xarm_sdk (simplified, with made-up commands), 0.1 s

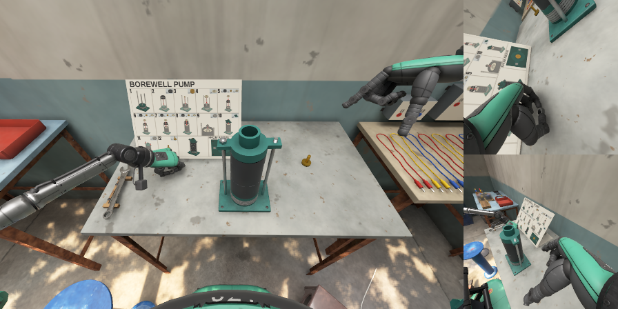R 406 -288 343, -31 45 -84, 82 57 1, 70, tips 15 -12 123, 16 101 125, 7 44 74, -10 41 66, -21 39 60. L 518 232 -2, 22 13 -97, -47 88 1, 4, tips 18 -32 106, 18 -60 108, 6 -43 65, -10 -41 58, -21 -40 52. Base. Head 0 45. Camera 99 0 556, 68 0 -74, 0 -100 0
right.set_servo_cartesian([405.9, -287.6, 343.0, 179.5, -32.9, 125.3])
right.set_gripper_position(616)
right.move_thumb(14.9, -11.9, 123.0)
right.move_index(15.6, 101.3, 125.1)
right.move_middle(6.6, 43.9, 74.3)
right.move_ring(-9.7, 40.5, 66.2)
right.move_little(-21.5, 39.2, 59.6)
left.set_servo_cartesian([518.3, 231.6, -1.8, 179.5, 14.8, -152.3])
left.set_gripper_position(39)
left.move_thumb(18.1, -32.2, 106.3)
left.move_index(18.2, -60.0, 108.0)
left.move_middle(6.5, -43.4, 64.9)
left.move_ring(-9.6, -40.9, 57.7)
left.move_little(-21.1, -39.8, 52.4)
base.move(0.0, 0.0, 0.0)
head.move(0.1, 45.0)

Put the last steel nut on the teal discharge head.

right.set_servo_cartesian([406.0, -287.6, 343.0, 179.5, -32.9, 125.3])
right.set_gripper_position(613)
right.move_thumb(15.0, -12.3, 123.3)
right.move_index(15.5, 105.5, 123.4)
right.move_middle(6.6, 43.9, 74.1)
right.move_ring(-9.8, 40.7, 66.3)
right.move_little(-21.4, 39.4, 59.3)
left.set_servo_cartesian([515.8, 229.0, 16.8, 179.5, 14.8, -153.1])
left.set_gripper_position(0)
left.move_thumb(18.1, -36.6, 103.7)
left.move_index(19.5, -52.9, 104.6)
left.move_middle(6.5, -44.3, 63.1)
left.move_ring(-10.1, -41.5, 56.6)
left.move_little(-21.1, -40.8, 51.7)
base.move(0.0, -0.1, 0.0)
head.move(0.0, 44.9)
